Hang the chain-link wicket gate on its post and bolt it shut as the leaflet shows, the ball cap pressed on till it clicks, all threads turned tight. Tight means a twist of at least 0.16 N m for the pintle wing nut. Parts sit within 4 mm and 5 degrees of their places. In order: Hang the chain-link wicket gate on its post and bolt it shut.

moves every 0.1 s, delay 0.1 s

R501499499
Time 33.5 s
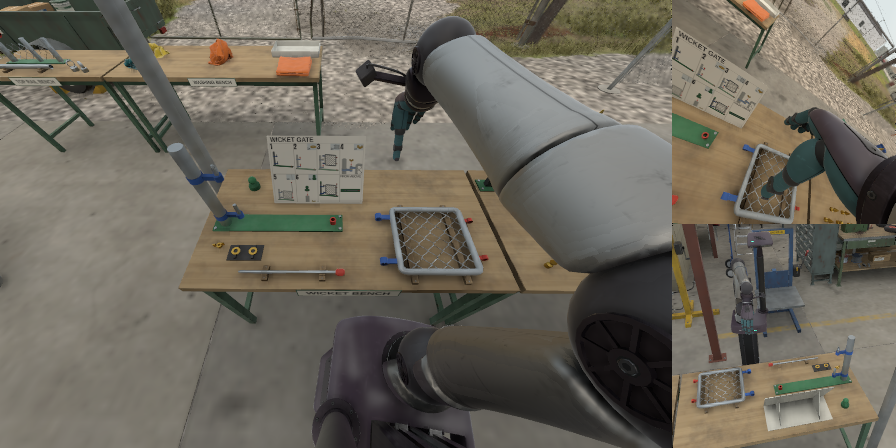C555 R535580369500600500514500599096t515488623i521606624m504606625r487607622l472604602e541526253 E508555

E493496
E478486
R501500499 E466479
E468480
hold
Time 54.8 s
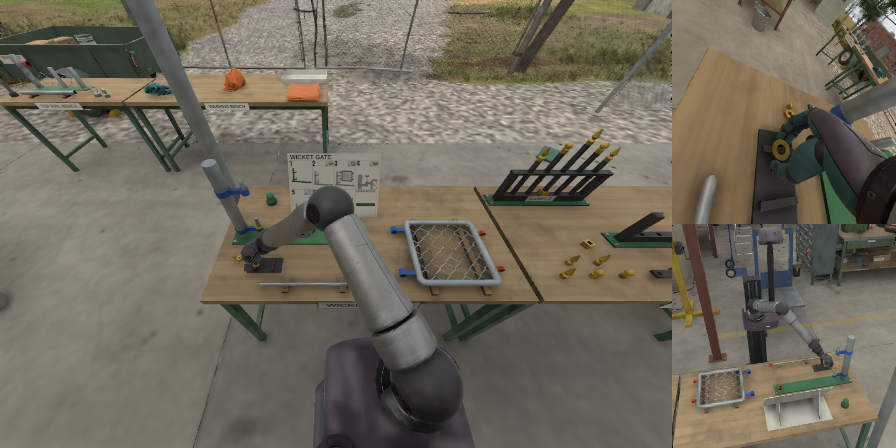C550 R417701368500600500408500540031t515523625i524569625m506569625r490540566l479539560e496584332 E500550

Rt500500499i499500500m500495500
Rt500503500i499498500m500499500
Rt500509498i499496499m500498499r500500499l500500499
Rt501513497i500494498m500497498r500500497l501500497
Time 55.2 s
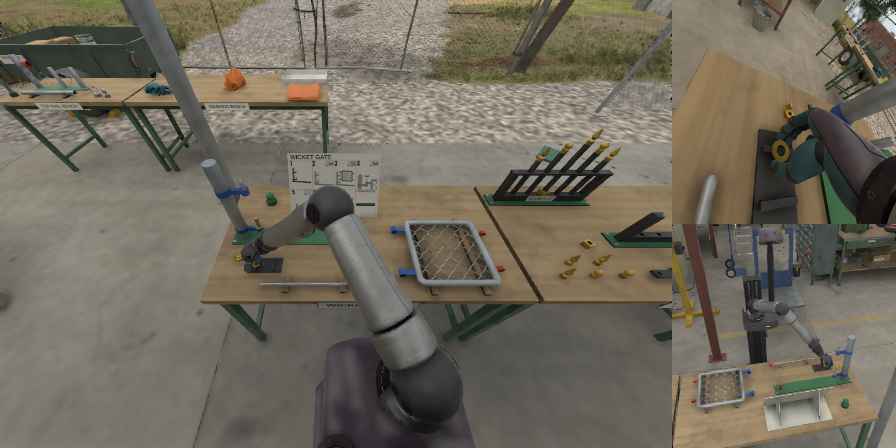C550 R417701368500600500408500540030t515522625i524568626m506566626r490540566l479539560e496584332 E500550

Rt501510498i500495499
R501496499t501510498r500500497l501501497
R501490499r500500497l501500497
R501478500500501500500r500500497l500500498
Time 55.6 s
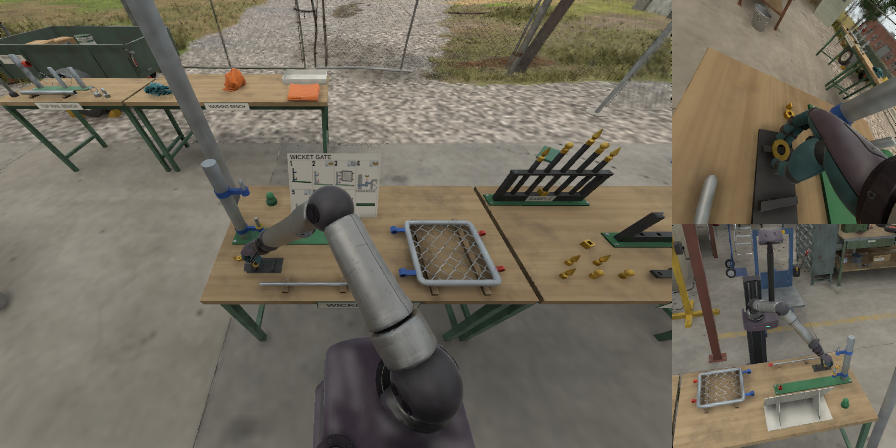C550 R417701368500600500408500540027t515525624i524568626m506567625r490540562l479539556e497583332 E500550

R500465500500502500500i499494498r500500497l500500498
R500451501500505500500
R500439502500507500500r500501497l500501498
R500431505500510500500
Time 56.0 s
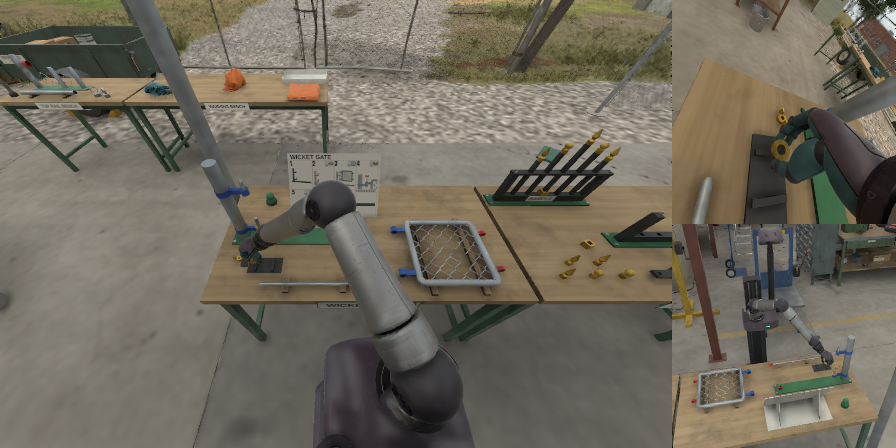C550 R417690369500600500410500543027t515525624i524567625m506567625r490540559l479539554e497573326 E500550

R500427506500511500500
R500426508500513500500t500505499i500499500r499501499l500501499e493458457
R500427510500513500500t500503499i500499500m500498500l500501499e493463456
R500427512500514500500t499498502i500500502m500498502r500499509l500498508e493469459
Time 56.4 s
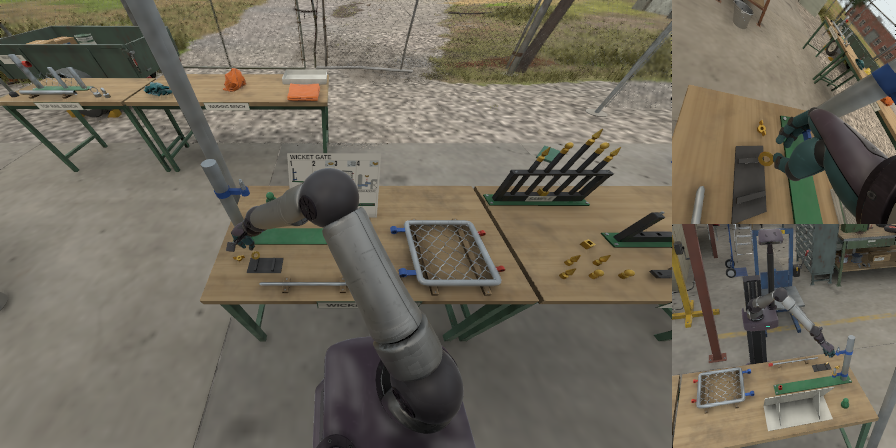C550 R417671371500600500415500552014t516534623i523562624m506564624r490541557l479541552e496562318 E500550

R499427514500514500500t499498502e494475464
R499428517500514500500t499500502i500497501m500497501e495480469
R499432519500513500500t500504501i500494500m500495500
R500451515500509500500t500505500i500493500m500494500
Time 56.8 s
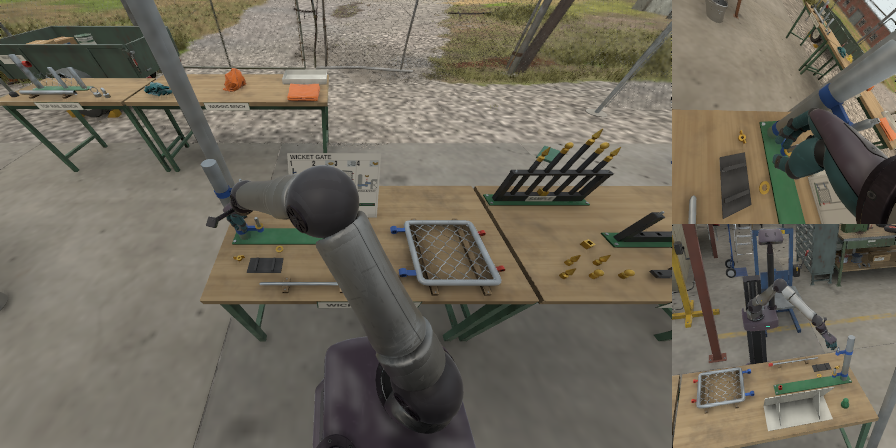C550 R416645376500600500425500566013t515533625i524560626m506561626r490540566l478538560e494552304 E500550

Rt500506500i500494500m500494500
Rt500506500i500493500m500494500
Rt500506500m500495500
Rt500504499i500496499m500497499
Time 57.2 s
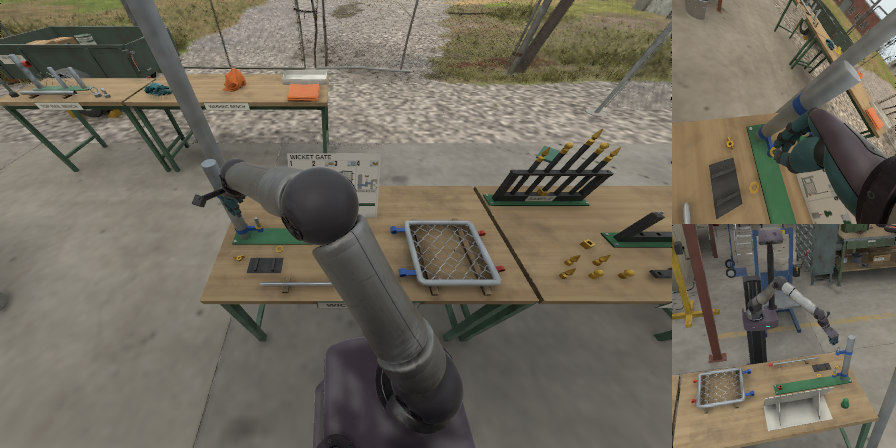C550 R416636379500600500429500570000t515540625i524552626m506553626r490540566l478539560e494551302 E500550

Rt500503498i500498499m500498499l500501499
Rt500494501i501510502m499495495
Rt499476503i499529504m498487479
Rt499465502i494545500m499488462
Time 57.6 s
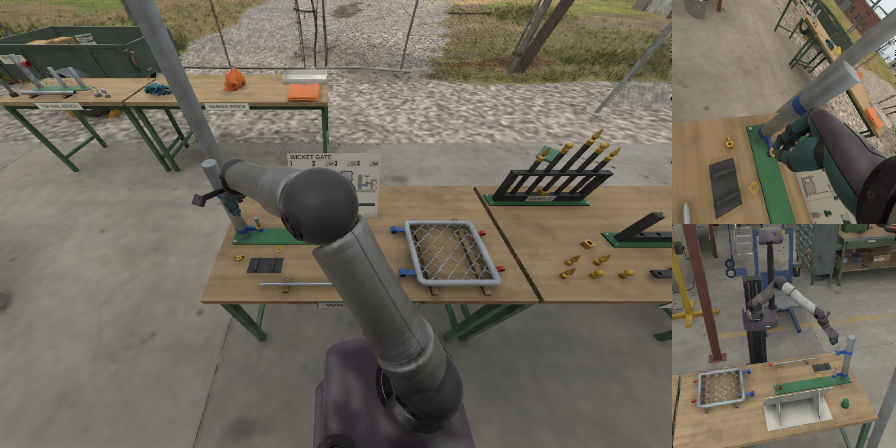C550 R416636379500600500429500570000t515538625i525557627m506548622r490540566l478539559e494551302 E500550

Rt501463499i491540496m500498460l501500501
Rt501471497i493524495m501504476
Rt501480496i496514496m501503491
Rt500489497m501502496
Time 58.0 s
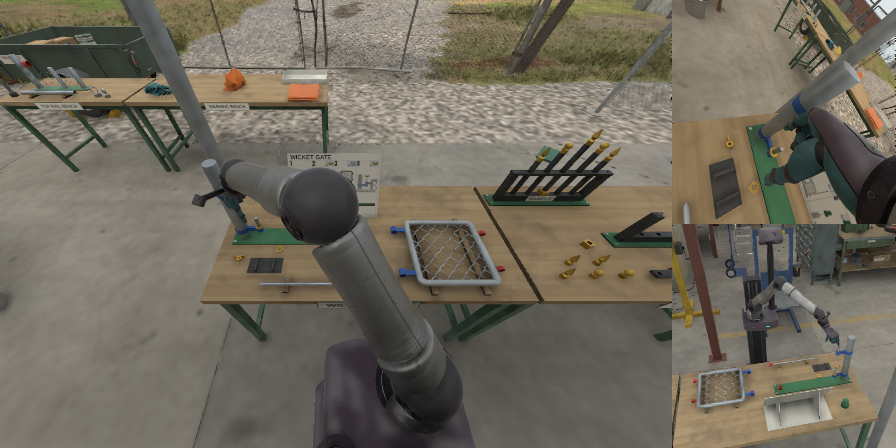C550 R416636379500600500429500570061t515495625i516601625m505542578r490540566l479539560e494551302 E500550

Rm501502496
Rt500504501i500496501
R503503499500499500500t500515501i500488502
R505509500500498500500t500516499i500487501
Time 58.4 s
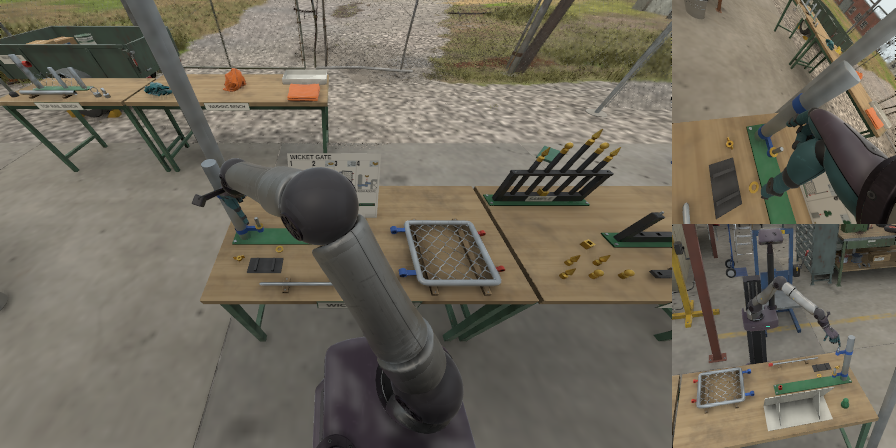C550 R416636379500600500429500570067t515491624i515602625m507544574r490540566l479539560e494551302 E500550

R509521502500494500500t500512496i500488495
R513533504499489500500t500509490i500490489
R518545506499483500500t500511484i500488483
R522554508499479500500t501509488i501492489
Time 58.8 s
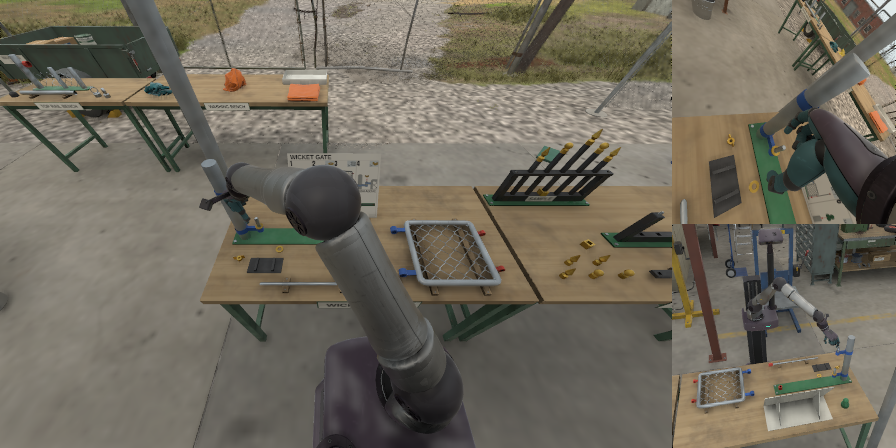C550 R419643380501600499424501565039t516510617i515583617m507544574r490540566l479539560e497553309 E500550

R525560510499476500500t499503498i500498499r500500499l500500499
R526562510499474501500t500500498i500500498r500501500l500499500
R526562511499473501500t499500500i500499499
R525562511499472501500t500504498i501495497m500500498r500500498l500500498
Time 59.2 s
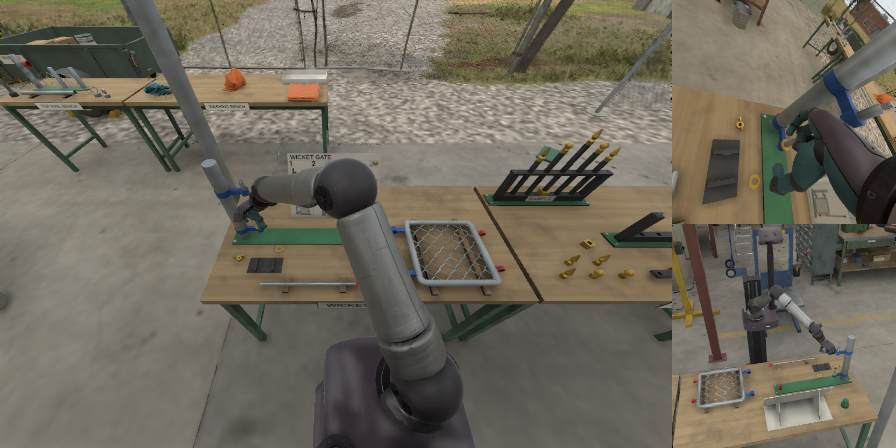C550 R426662383502600498410502543030t516515609i516578610m507544574r490540566l479539560e508565326 E500550

R523563511499473500500t500501498i500500499m499500500r499500500l500501500
R522564510499474500500t500500499i500501500
R519561508500478500500t501500498i500501499m500500501r500500501l500500501
R516556506500482500500
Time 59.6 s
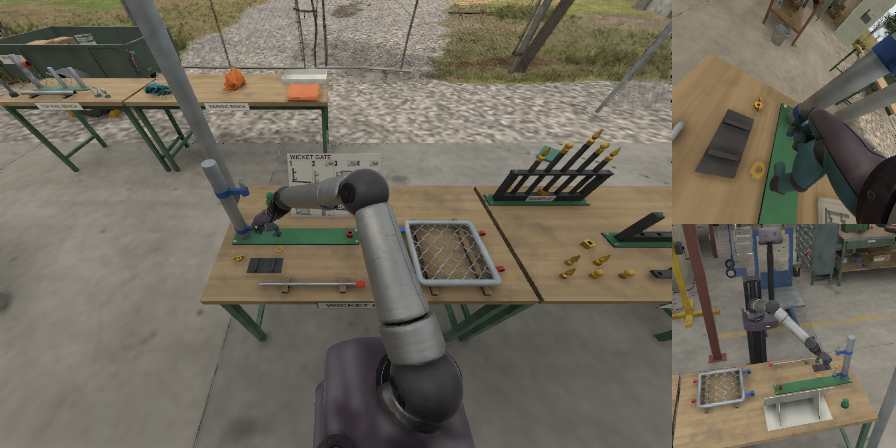C550 R433683387502600497401503515028t516517607i516577608m506544574r490540566l479540559e516584340 E500550

R511544504500488500500t500500499
R508532502500493500500
R504518501
hold
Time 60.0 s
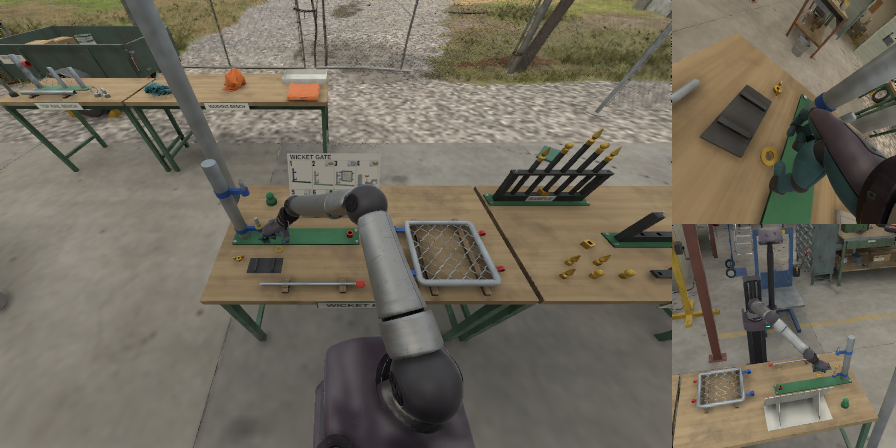C550 R436697388503600497400503501028t516517606i516576607m506544574r490540566l478539560e517595344 E500550

R501502499
R501500499
hold
hold
R501502499500498501500
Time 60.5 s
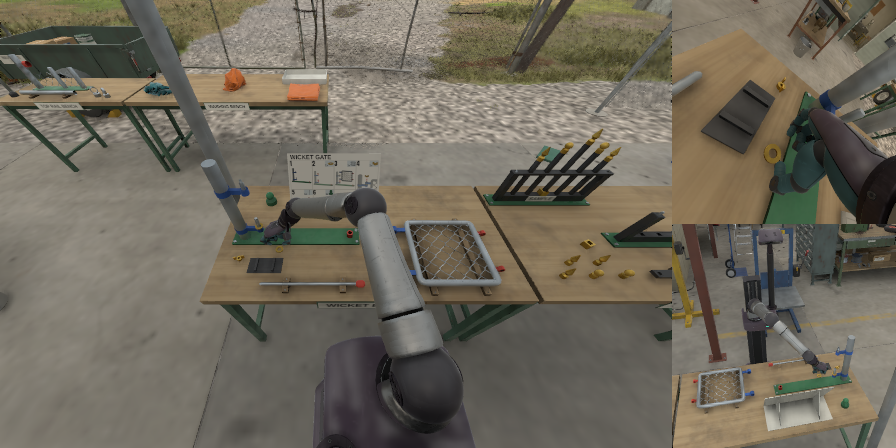C550 R437698388503600498400503501028t516517606i516576607m506544574r490540566l478539560e517596344 E500550

R501506499500496501500
R502512499501494502500
R502516500502493502500
R502517499501494502500
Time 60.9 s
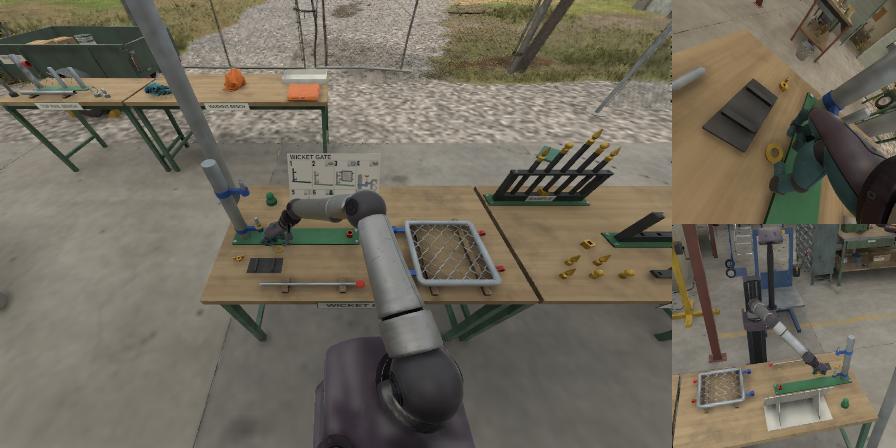C550 R437702388501600498400501495028t516517606i516576607m506544574r490540566l478539560e518600345 E500550

R501516499501495502500
R501514499
R501512499
R501509499
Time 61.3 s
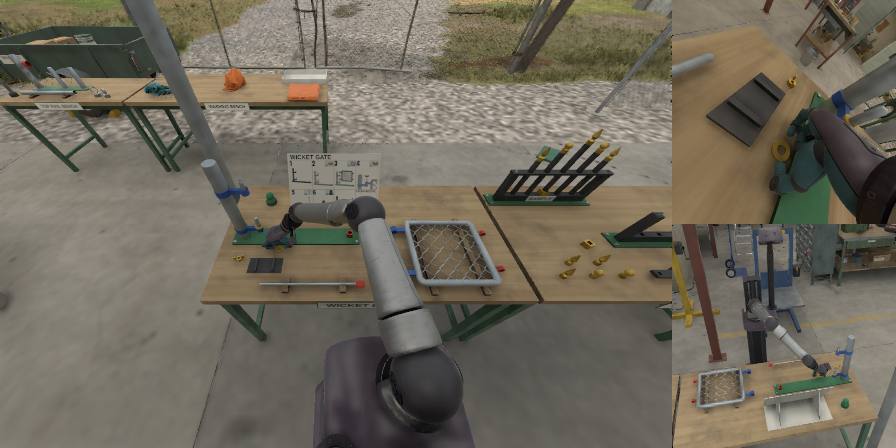C550 R437707388500600499400500491028t516517606i516576607m506544574r490540566l478539560e518605346 E500550

R501506499
hold
hold
hold
Rt501505500i500495501
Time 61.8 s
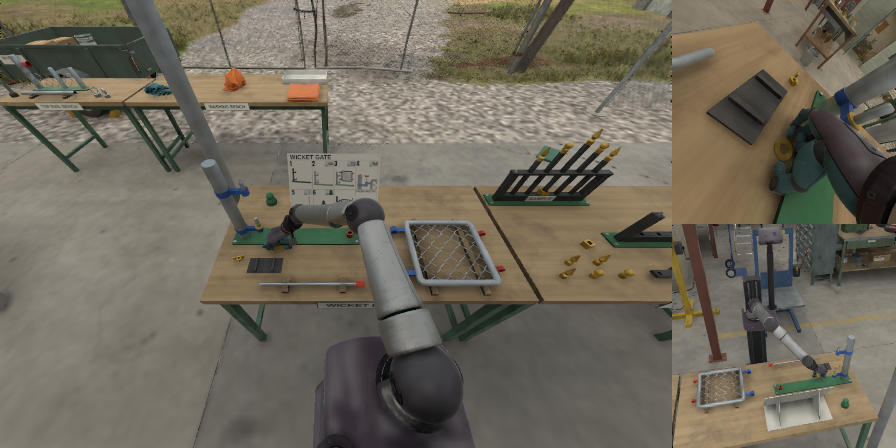C550 R437708389500600499400500491028t516517606i516576607m506544574r490540566l478539560e518606346 E500550

hold
hold
Ri500495500
R502502499t500501500
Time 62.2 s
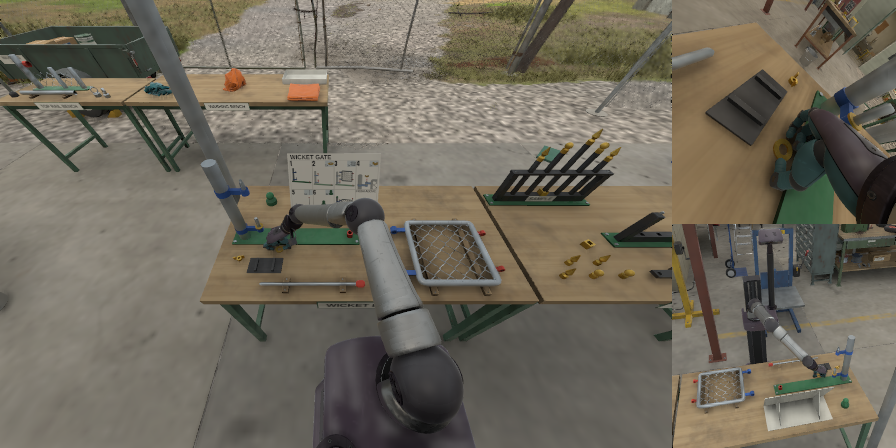C550 R436708389499600499400499491020t517522606i517571607m506544574r490540566l478539560e518606346 E500550

Ri501495500
Rt499496501i500496501
Ri500496501
Rt500501500i500500501
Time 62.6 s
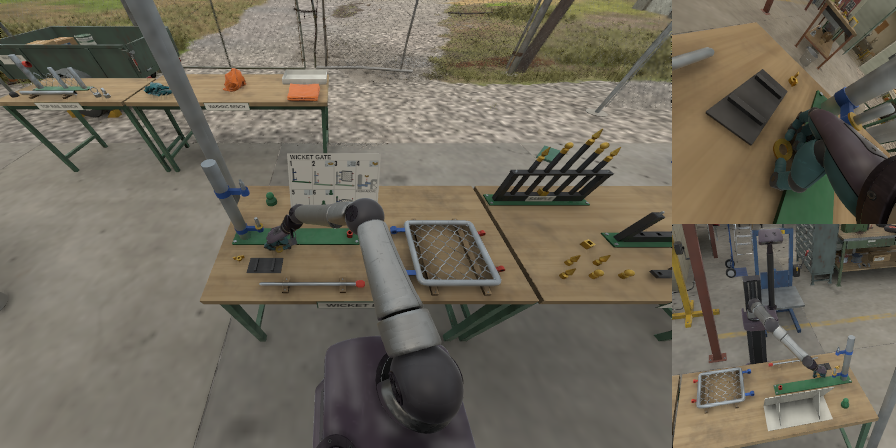C550 R436708389500600499400500491019t516521606i517567607m506544574r490540566l478539560e518606346 E500550

Rt500506499i500499499m500500498r500500498l500500498
Rt501506499i501498499m500500497r500500497l501500497
R502500498m500500497r500500497
R501496498i500496499m500500497r500500497l501501497
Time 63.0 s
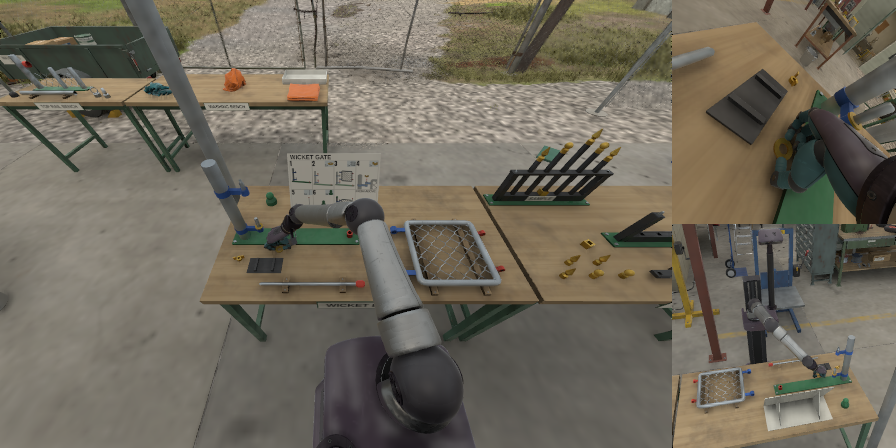C550 R436708389500600499400500491017t517524606i518567607m506544571r490540563l479539557e518606346 E500550

R501490498m500500497r500500497
R500479498500501500500m500500497r500500497l500500498
R500465499500503500500t499502499m500500497r500500497l500500498
R498451499500506500500
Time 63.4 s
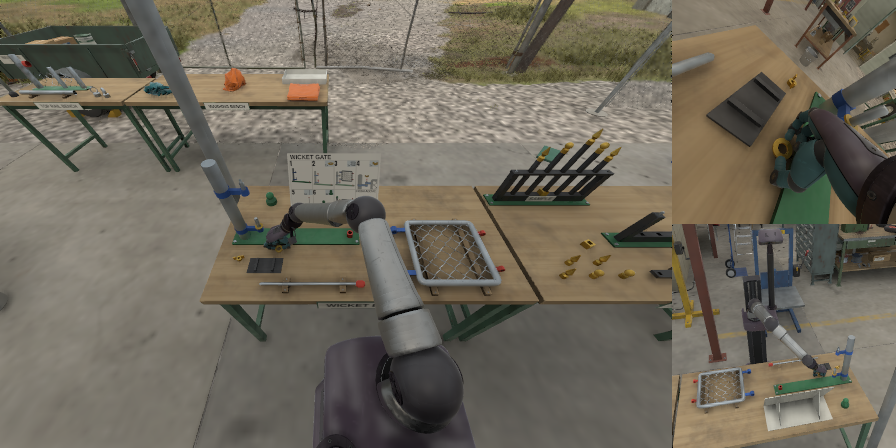C550 R436703388500600499400500492017t518524607i517568608m506544567r490540560l479540554e518602346 E500550

R497440498500511500500m500500497r500501498l500501498
R495432497500516500500
R493428497500521500500
R491427496500524500500r499502499
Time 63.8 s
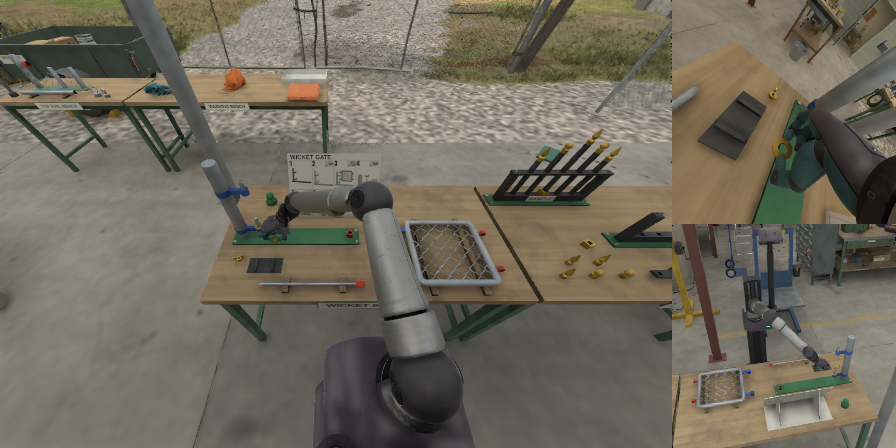C550 R435684388500600499400500507017t517524607i517568608m506544564r490541558l478541552e519584341 E500550

R489427497500526500500
R488427497500527500500
R486426498500527500500
R485426500500528500500
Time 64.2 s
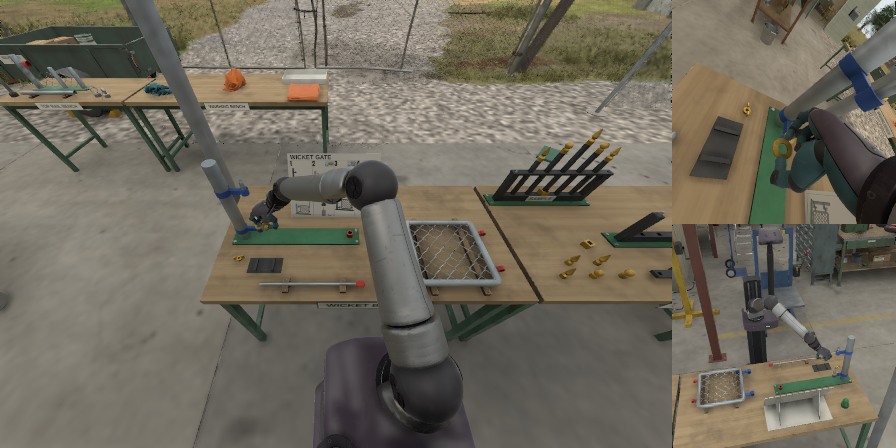C550 R431661388500600499406500535017t517524607i517568608m506544564r490543557l478541552e514565329 E500550

R483427501500527500500e466460448
R482428504500527500500
R480429507500527500500
R479433514500527500500
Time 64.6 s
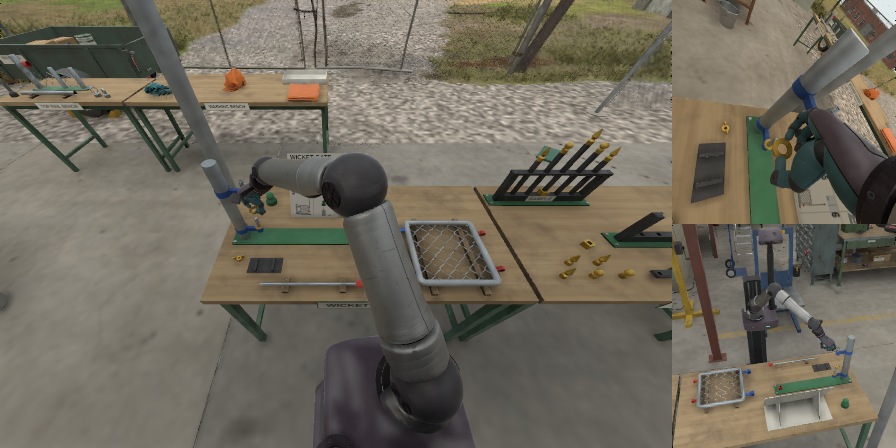C550 R425639389500600499421500561017t517524607i517568608m506544564r490543557l478541552e504553314 E500550

R478441522501525500500
R480454531501521500500
R483470536501516500500
R488484535500511500500
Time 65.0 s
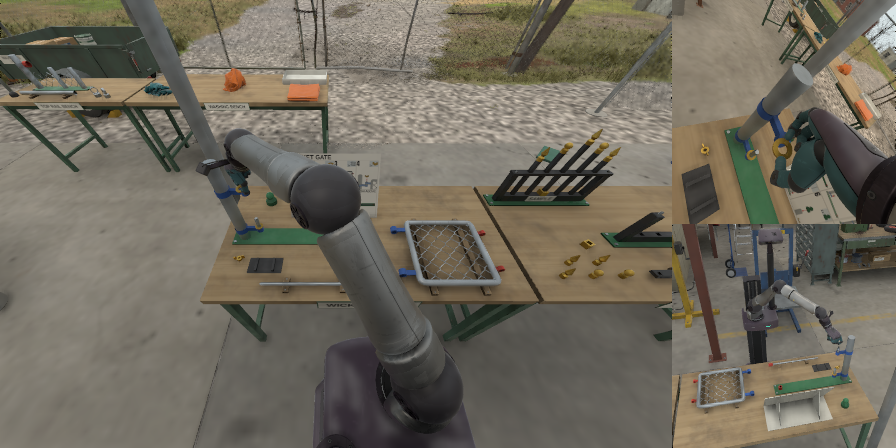C550 R419623398500600500438500578017t517524607i517568608m506544564r490543557l478541552e494557310 E500550

R493495529
R497500519
R500501510
hold
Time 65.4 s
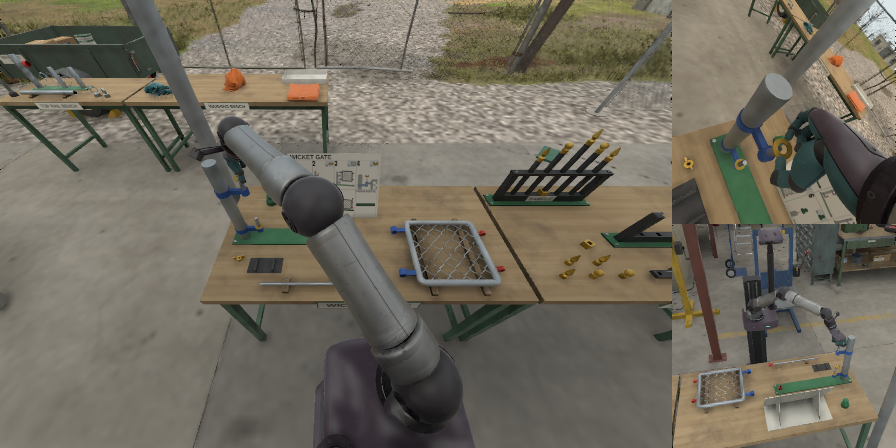C550 R417622406500600499442501582017t517524607i517568608m506544564r490543557l478541552e490565315 E500550

hold
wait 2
R501499499500500502500
R501499499499500503500t498502498m500501500
R501499500497500506500
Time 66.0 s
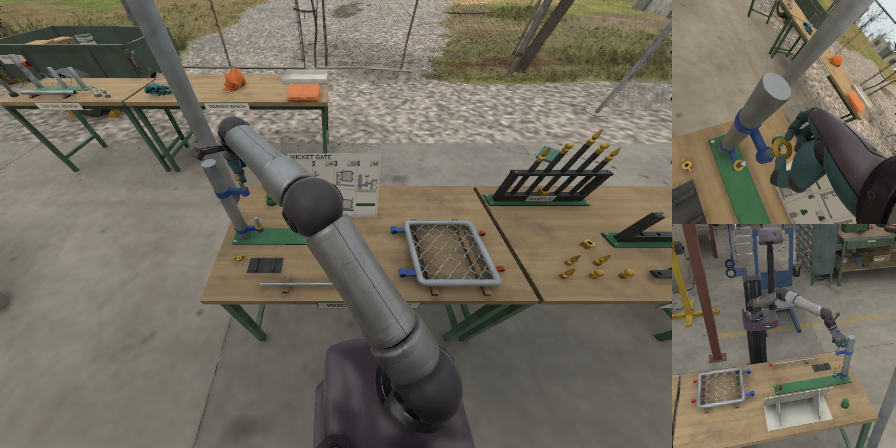C550 R416622406500600499442500582017t517524607i517568608m506544564r490543557l478541552e490565316 E500550

R502500500495500508500
R502503500494500508500
R502505500495500507500
R501508499497500505500
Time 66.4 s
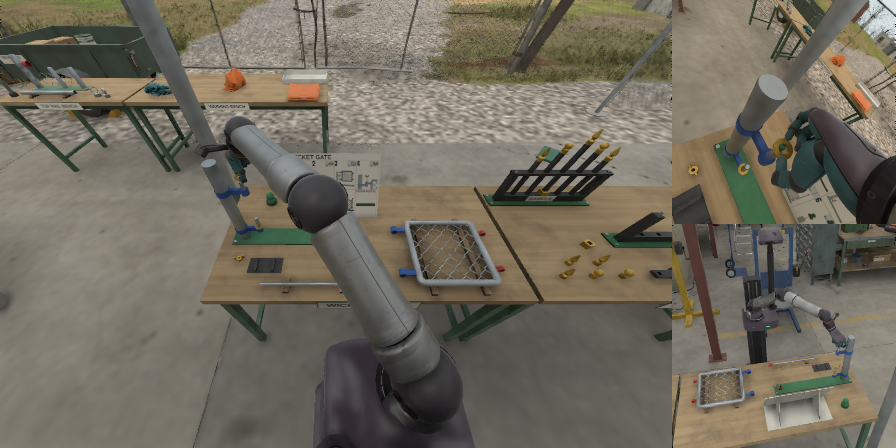C550 R416622406492600495442500582017t516525606i517568608m506545564r490543557l478541552e493565317 E500550

R501511499498500503500
R501513498498500503500
R502515499498500503500
R502518499497500504500
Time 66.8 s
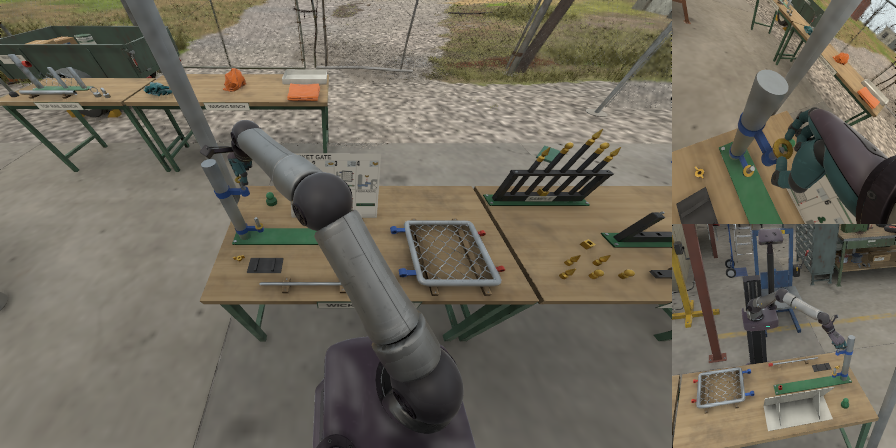C550 R416626406488599491442500582017t516525606i517568608m506545564r490543557l478541552e494566319 E500550

R502518500497500505500
R502518499497500505500
R502515499
R502511499
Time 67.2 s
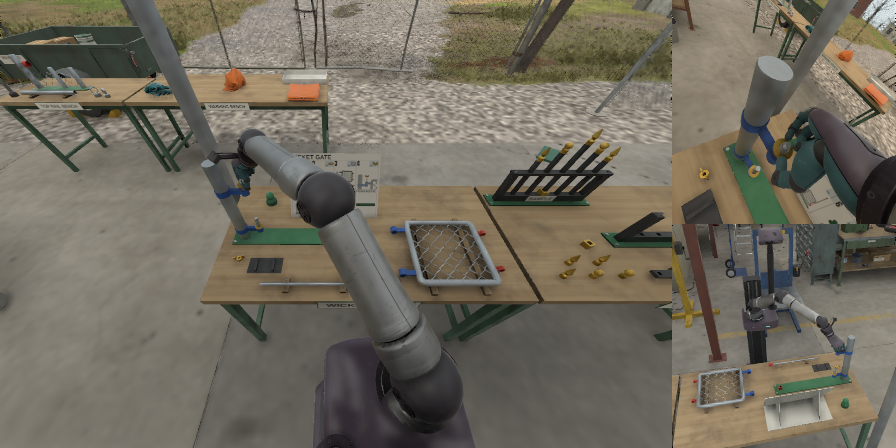C550 R416632406483598488442500582017t516524606i517568608m506545564r490543557l478541552e496567321 E500550

R501507499499500501500
R501503499
R501501499
hold
